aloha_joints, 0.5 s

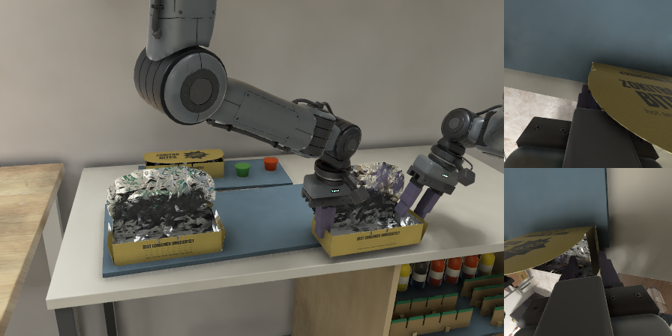R joints -5 -11 26 76 -52 -74 8, 324 -165 923, -5 41 -91, 25 -88 -41, 41. L joints -1 11 -53 80 -4 -70 71, 274 34 908, 7 4 -100, 25 -97 -2, 1. Torso joints 757. Base. Camera -524 210 1387, 92 -3 -39, -2 -100 2
[-0.018, 0.188, -0.918, 1.401, -0.064, -1.229, 1.246, 0.01, -0.093, -0.200, 0.450, 1.332, -0.902, -1.294, 0.137, 0.43, 0.757, 0.000, 0.000, 0.000]

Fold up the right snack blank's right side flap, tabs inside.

[-0.014, 0.183, -0.921, 1.387, -0.066, -1.228, 1.243, 0.00, -0.227, 0.075, -0.213, 1.477, -0.169, -1.166, 0.129, 0.01, 0.758, 0.000, 0.000, 0.000]
